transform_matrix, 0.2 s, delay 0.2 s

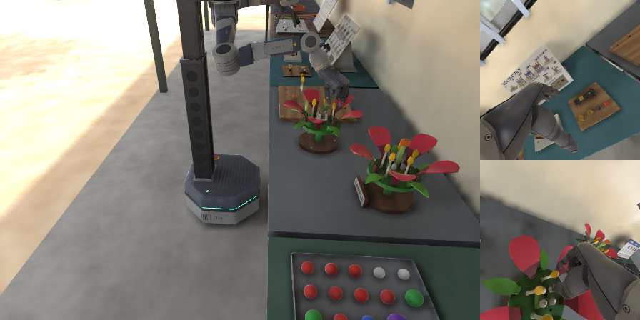R 529 -516 1026, 3 -2 -100, 87 -49 3, 15, tips 15 26 124, 15 68 125, 6 43 74, -10 40 66, -21 39 59. L 370 370 1112, -1 0 -100, -100 0 1, 96, tips 15 12 123, 21 -106 124, 4 -106 125, -13 -107 122, -28 -104 102. Base. Camera 272 -1591 1519, -8 81 -58, 100 9 -2
right matrix: 0.489 0.872 0.030 0.529 0.872 -0.489 -0.017 -0.516 0.000 0.034 -0.999 1.026; gripper: 0.015; thumb: 0.015 0.026 0.124; index: 0.015 0.068 0.125; middle: 0.006 0.043 0.074; ring: -0.010 0.040 0.066; little: -0.021 0.039 0.059
left matrix: 0.001 -1.000 -0.007 0.370 -1.000 -0.001 0.001 0.370 -0.001 0.007 -1.000 1.112; gripper: 0.096; thumb: 0.015 0.012 0.123; index: 0.021 -0.106 0.124; middle: 0.004 -0.106 0.125; ring: -0.013 -0.107 0.122; little: -0.028 -0.104 0.102
base: 0.000 0.000 0.000

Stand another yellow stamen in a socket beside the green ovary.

right matrix: 0.489 0.872 0.030 0.524 0.873 -0.488 -0.017 -0.477 0.000 0.034 -0.999 1.057; thumb: 0.015 0.025 0.124; middle: 0.006 0.044 0.074; little: -0.021 0.039 0.058
left matrix: 0.001 -1.000 -0.008 0.370 -1.000 -0.001 -0.001 0.371 0.001 0.008 -1.000 1.112
